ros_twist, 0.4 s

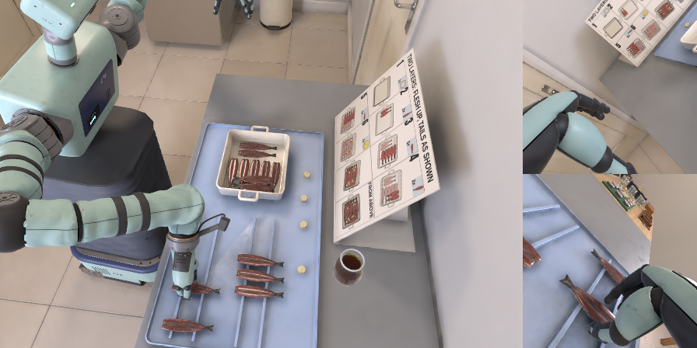R 515 -409 24, 0 -1 -100, 5 -100 1, 16, tips 12 19 104, 13 60 105, 5 36 62. L 434 322 225, 0 0 -100, -100 0 0, 81, tips 13 10 103, 18 -89 104, 3 -90 105. Base. Camera 725 -654 827, -12 58 -81, 98 20 0

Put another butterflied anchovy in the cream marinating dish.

right_twist: {linear: {x: 0.001, y: -0.001, z: -0.015}, angular: {x: 0.00, y: 0.00, z: 0.00}}
right_gripper: {position: 0.011}
right_thumb: {thumb_x: 0.001, thumb_y: 0.008, thumb_z: 0.000}
right_index: {index_x: 0.001, index_y: -0.011, index_z: 0.000}
right_middle: {middle_x: 0.000, middle_y: 0.000, middle_z: 0.000}
left_twist: {linear: {x: 0.000, y: 0.000, z: 0.000}, angular: {x: 0.00, y: 0.00, z: 0.00}}
left_gripper: {position: 0.081}
left_thumb: {thumb_x: 0.000, thumb_y: 0.000, thumb_z: 0.000}
left_index: {index_x: 0.000, index_y: 0.000, index_z: 0.000}
left_middle: {middle_x: 0.000, middle_y: 0.000, middle_z: 0.000}
cmd_vel: {linear: {x: 0.000, y: 0.000}, angular: {z: 0.000}}
